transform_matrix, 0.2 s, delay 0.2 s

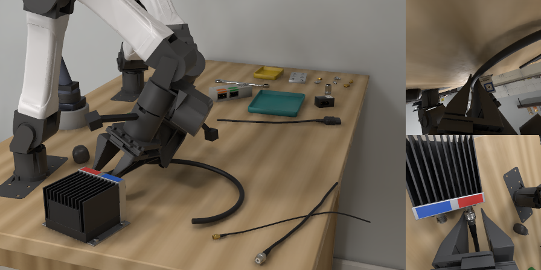R 242 -376 53, -45 -13 -88, -86 31 40, 32. L 316 -232 30, -20 -70 -69, 72 -58 38, 9. Camera 637 -1279 510, -21 91 -36, 97 23 1
right matrix: -0.222 -0.865 -0.451 0.242 -0.942 0.310 -0.132 -0.376 0.254 0.395 -0.883 0.053; gripper: 0.032
left matrix: 0.665 0.720 -0.200 0.316 0.420 -0.582 -0.697 -0.232 -0.618 0.379 -0.689 0.030; gripper: 0.009

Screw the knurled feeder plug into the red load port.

right matrix: -0.221 -0.872 -0.437 0.247 -0.942 0.306 -0.134 -0.377 0.250 0.382 -0.890 0.051; gripper: 0.015
left matrix: 0.664 0.721 -0.199 0.316 0.422 -0.581 -0.696 -0.232 -0.618 0.378 -0.690 0.030; gripper: 0.005
